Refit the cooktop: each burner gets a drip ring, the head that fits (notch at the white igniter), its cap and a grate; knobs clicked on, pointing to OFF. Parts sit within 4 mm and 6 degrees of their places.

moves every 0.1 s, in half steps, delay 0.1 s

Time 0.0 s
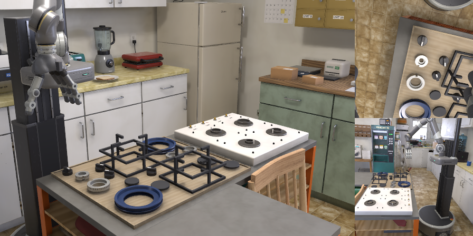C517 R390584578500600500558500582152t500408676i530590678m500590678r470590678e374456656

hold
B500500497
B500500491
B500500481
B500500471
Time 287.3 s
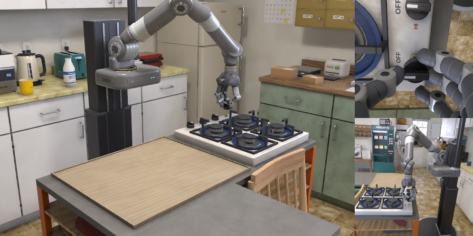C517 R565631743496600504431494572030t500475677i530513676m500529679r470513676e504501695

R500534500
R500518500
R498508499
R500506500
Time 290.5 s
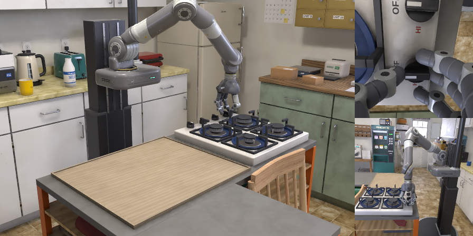C517 R565639743496600504431494572034t500475676i530511675m500532680r470511675e507505696

Rt500497499i500505500m500504499r500505500
Rt500488499i500518502m500510499r500518502
Rt500488500i500520503r500520503
Ri500517502m500503499r500517502
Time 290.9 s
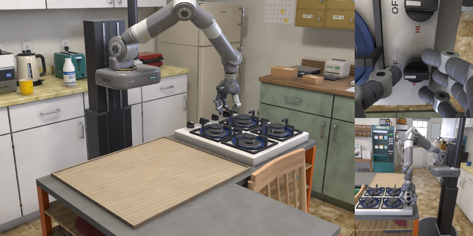C517 R565639743496600504431494572052t500466676i530527677m500540679r470527677e507505696

Ri500509501m500497499r500509501
R500498500t500496500i500507501m500498500r500507501
R500482500t500488500i500513500m500508500r500513500e492496493
R500462500t500486500i500515500m500512500r500515500
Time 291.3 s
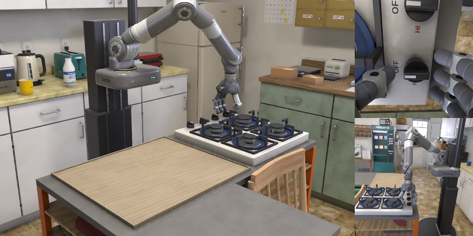C517 R565636744496600504431494572064t500456676i530542678m500543678r470542678e507505695

R499434497i500511500r500511500
R497412501m500505500
R488402512498500499500
R480400523
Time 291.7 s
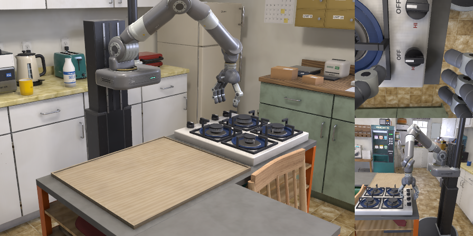C517 R564620744498600504431495572079t500448676i530550678m500550678r470550678e498494696

R467408536497500501500
R454418547496500500500
R447432555497500498500
R443446557498500499500
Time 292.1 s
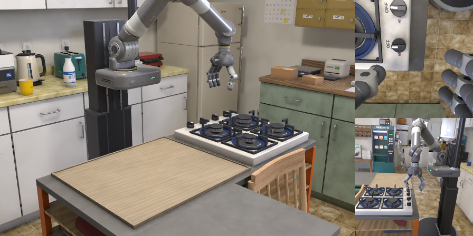C517 R555601754499600501431498572079t500448676i530550678m500550678r470550678e487481703

R455466545498500499500
R470480531
R485492517499500502500
hold
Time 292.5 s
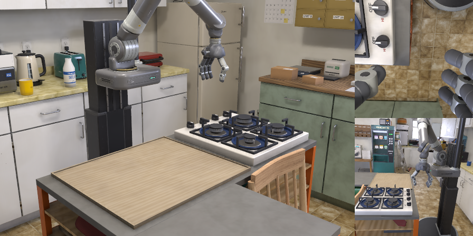C517 R548596761500600500431500573079t500448676i530550678m500550678r470550678e482476707

R500500500
hold
hold
hold
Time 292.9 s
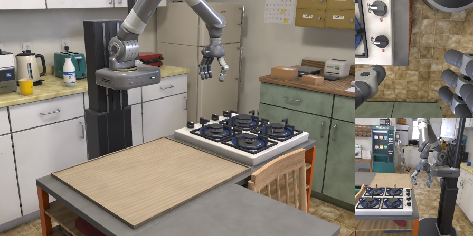C517 R548596761500600500431500572079t500448676i530550678m500550678r470550678e482476707

hold
hold
hold
hold
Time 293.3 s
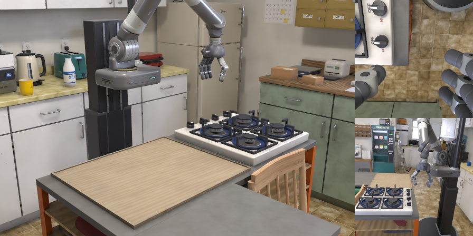C517 R548596761500600500431500572079t500448676i530550678m500550678r470550678e482476707

hold
hold
hold
hold
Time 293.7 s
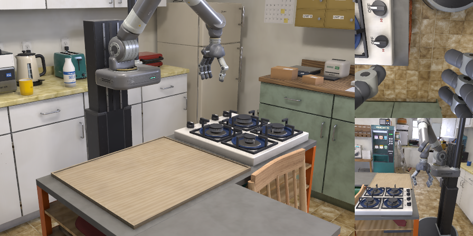C517 R548596761500600500431500572079t500448676i530550678m500550678r470550678e482476707

done
